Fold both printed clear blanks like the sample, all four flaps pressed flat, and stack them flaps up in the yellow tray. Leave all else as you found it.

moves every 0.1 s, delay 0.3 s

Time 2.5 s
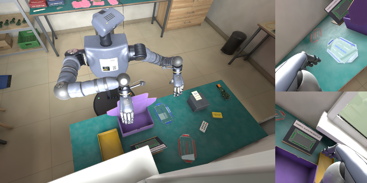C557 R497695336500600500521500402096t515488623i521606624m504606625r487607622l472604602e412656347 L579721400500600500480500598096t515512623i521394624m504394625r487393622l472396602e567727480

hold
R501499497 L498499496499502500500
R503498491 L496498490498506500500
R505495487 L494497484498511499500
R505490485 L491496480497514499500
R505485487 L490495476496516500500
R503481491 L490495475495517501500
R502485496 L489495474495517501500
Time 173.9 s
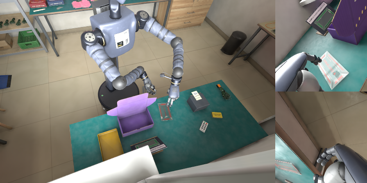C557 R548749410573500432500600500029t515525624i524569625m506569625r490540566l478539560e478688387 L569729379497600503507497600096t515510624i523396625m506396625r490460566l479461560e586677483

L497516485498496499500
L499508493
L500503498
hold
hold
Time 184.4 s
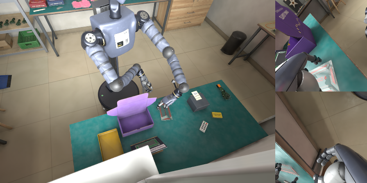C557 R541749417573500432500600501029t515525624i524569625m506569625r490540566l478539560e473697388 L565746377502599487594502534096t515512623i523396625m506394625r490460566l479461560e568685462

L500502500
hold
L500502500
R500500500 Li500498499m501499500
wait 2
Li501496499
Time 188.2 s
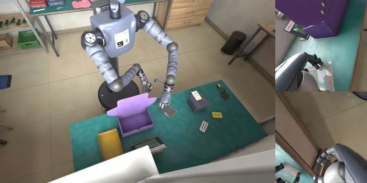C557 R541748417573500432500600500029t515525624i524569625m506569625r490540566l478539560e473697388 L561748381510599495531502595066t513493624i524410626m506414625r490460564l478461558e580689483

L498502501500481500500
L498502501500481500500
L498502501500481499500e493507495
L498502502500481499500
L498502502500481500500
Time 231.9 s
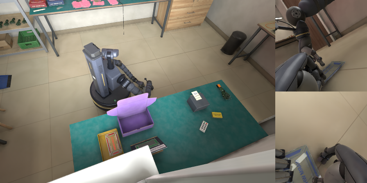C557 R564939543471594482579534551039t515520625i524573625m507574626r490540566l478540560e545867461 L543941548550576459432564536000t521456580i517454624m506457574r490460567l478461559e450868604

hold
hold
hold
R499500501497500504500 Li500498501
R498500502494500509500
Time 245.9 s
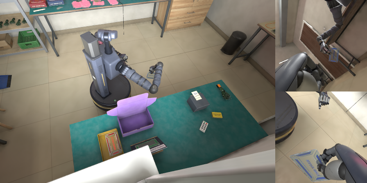C557 R560823526508599486450516585000t517553621i524564625m506567625r490543556l478542551e552779438 L480845593574553458465583544000t521456580i517453624m506457574r490460567l478461559e388783639

R500479500e500479500 L500479500e500479500
R499478500e500479500 L500479500e500479500
R499479500e500479499 L500480500e500480500
R500480500e500481500 L500480500e500480500
R500481500e500481500 L500480500e500480500
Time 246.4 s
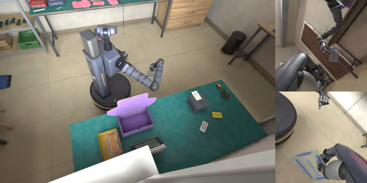C557 R560812526508599486450516585000t517553621i524564625m506567625r490543556l478542551e552767438 L480834593574553458465583544000t521456580i517453624m506457574r490460567l478461559e388772639

R500480500e500480500 L500480500e500480500
R500480500e500480499 L500480500e500480500
R500481500i499495499m500496499e500480500 L500481500e500481500
R500483500e499481499 L500482500e501482500
R500485500e499481499 L500485500e503483500
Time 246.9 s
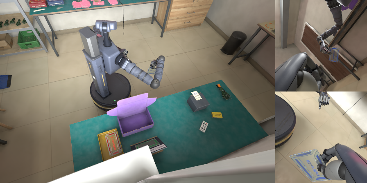C557 R560801526508599486450516585000t517553621i524564625m506567625r490543556l478542551e552756438 L480823593574553458465583544000t521456580i517453624m506457574r490460567l478461559e388761639

R500488500e499484499 L500488500e503486500
R500492500e499490500 L500493500e501491500
R500496500 L500496500e500496500
hold
hold
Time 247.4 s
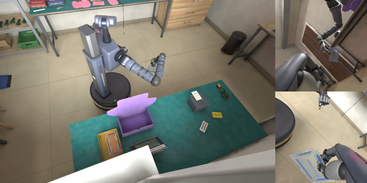C557 R560793526508599486450516585000t517553621i523565625m506566625r490543556l478542551e551746438 L480815593574553458465583543000t521456580i517453624m506457574r490460567l478461559e389751639

hold
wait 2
R500498500 L500498500
R500495500e500495500 L500496500e500496500
R500492500e500491500 L500492500e500492500
R500489500e500488500 L500488500e500488500
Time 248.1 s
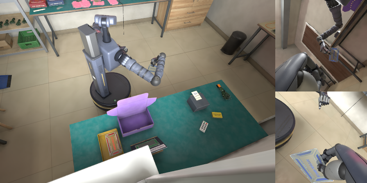C557 R560793526508599486450516585000t517553621i523565625m506566625r490543556l478542551e551746438 L480815593574553458465583543000t521456580i517453624m506457574r490460567l478461559e389751638

R500485500e500485500 L500485500e500485500
R500481500e500481500 L500482500e500481500
R500478500e500479500 L499478500e500479500
R500475500e500478500 L500475500e498477500
R500473500e500478500 L500474500e498476500
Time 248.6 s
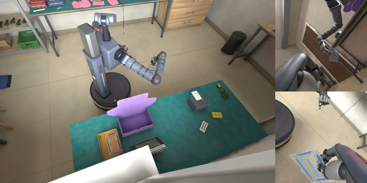C557 R560788526508599486450516585000t517553621i523565625m506566625r490543556l478542551e551741438 L480809593574553458465583543000t521456580i517453624m506457574r490460567l478461559e388746638

R500474500e500477500 L500474500e498476500
R499478500e500477500 L500477500e500477500
R500478500e500477499 L500477500e501477500
R500478500e500477499 L500478499e501478500
R500478500e500478499 L500478500e500478500
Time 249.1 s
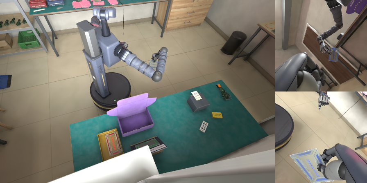C557 R560774526508599486450516585000t517553621i523565625m506566625r490543556l478542551e552729438 L480796593574553458465583544000t521456580i517453624m506457574r490460567l478461559e388733638

R500478500e500479499 L500478500e500479500
R500479500e500480500 L500479500e500479500
R500478500e500479500 L499479500e500479500
R500479500e500479499 L500479500e500479500
R500480499e500480499 L500479500e500480500
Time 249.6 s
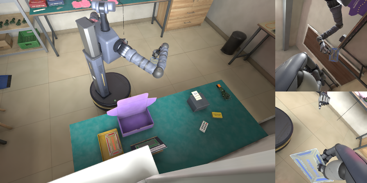C557 R560763526508599486450516585000t517553621i523565625m506566625r490543556l478542551e552717438 L480784593574553458465583544000t521456580i517453624m506457574r490460567l478461559e388721639

R500480500e500481499 L500480499e500481500
R500480500e500481500 L500481500e500481500
R499480500e500481500 L500481500e500481500
R500482500e500481500 L500482500e501482500
R500482500e500481500 L500482500e500482500
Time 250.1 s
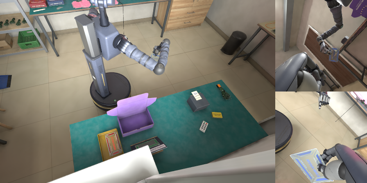C557 R560751526508599486450516585000t517553621i523565625m506566625r490543556l478542551e552706438 L480773593574553458465583544000t521456580i517453624m506457574r490460567l478461559e388710639

R500481500e500481500 L500481500e500481500
R500481500e500481500 L500480500e500481500
R500481500e500481500 L500481500e500481500
R500481500e500481500 L500481500e500481500
R500481500e499481500 L500482500e500481500
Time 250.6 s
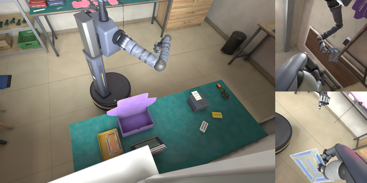C557 R560741526508599486450516585000t517553621i523565625m506566625r490543556l478542551e552695438 L480763593574553458465583544000t521456580i517453624m506457574r490460567l478461559e388700639

R500479500e500480500 L500479500e500479500
R500480500e500480500 L500480499e500480500
R500481500e500480499 L500480500e500480500
R500480500e500480499 L499480500e500480500
R500480500e500480499 L500480500e500480500
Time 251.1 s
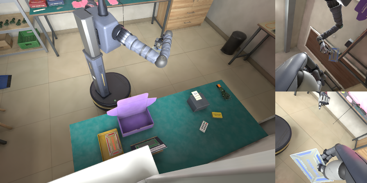C557 R560731526508599486450516585000t517553621i523565625m506566625r490543556l478542551e552685438 L480753593574553458465583543000t521456580i517453624m506457574r490460567l478461559e388689639

R499480500e500481500 L500480500e500481500
R500481500e500481500 L500481500e500481500
R500481500e500481500 L500481500e500481500
R500481500e500481500 L500481500e500481500
R500481500e499481499 L500481500e500481500
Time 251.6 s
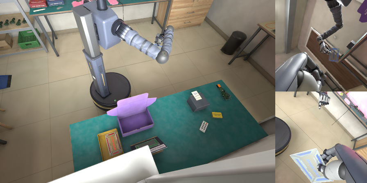C557 R560720526508599486450516585000t517553621i523565625m506566625r490543556l478542551e552674438 L480742593574553458465583544000t521456580i517453624m506457574r490460567l478461559e388679639

R500483500e499480499 L500483500e502482500
R500487500e499482499 L500487500e504484500
R500491500e499488499 L500491500e502489500
R500495500e500494500 L500495500e500495500
Le499498500
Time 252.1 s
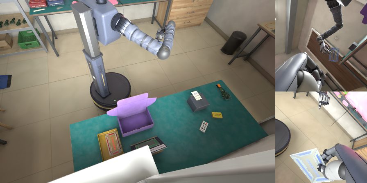C557 R560710526508599486450516585000t517553621i523565625m506566625r490543556l478542551e552664438 L480732593574553458465583543000t521456580i517453624m506457574r490460567l478461559e388668639

hold
hold
hold
hold
B500500496
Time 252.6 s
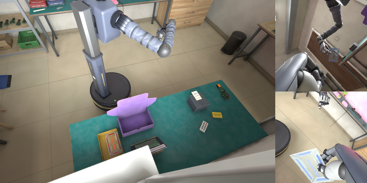C557 R560708526508599486450516585000t517553621i523565625m506566625r490543556l478542551e551660438 L480730593574553458465583544000t521456580i517453624m506457574r490460567l478461559e389666638

B500500491
B500500484
B500500479
R500499499 B500500473
B500500468
B500500463
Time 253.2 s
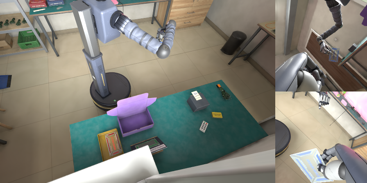C557 R560708522507599486453516587000t517553621i523565625m506566625r490543556l478542551e550660435 L483729591572553455467583545000t521456580i517453624m506457574r490460567l478461559e392666639

B500500458
R500500499 B500500454
B500500449
L500500499 B500500445
B500500440
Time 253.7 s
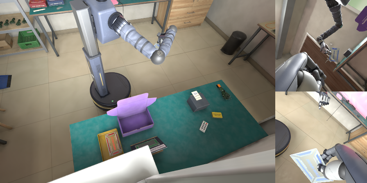C557 R561708504505599485465516592000t517553621i523565625m506566625r490543556l478542551e540660420 L494729583566553446473583549000t521456580i517453624m506457574r490460567l478461559e408666643

B500500436
B500500432
B500500429
B500500426
B500500424
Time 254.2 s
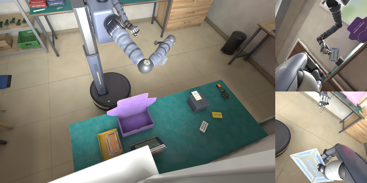C557 R557708475502599484486516598000t517553621i523565625m506566625r490543556l478542551e519660399 L509730567552553433484583553000t521456580i517453624m506457574r490460567l478461559e438666645

B500500421
R499500499 B500500419
L500499499 B500500416
B500500415
Rt501508496m500496498 B500500414
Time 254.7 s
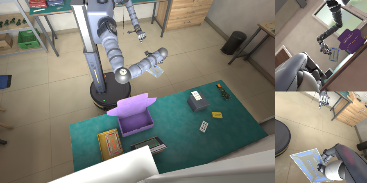C557 R543708441497599484514516598000t517553621i523565625m506566625r490543556l478542551e485660379 L522730543531553421500583556000t521456580i517453624m506457574r490460567l478461559e475666638

L500500500 B500500413
B500500412
B500500413
B500500413
B500500414
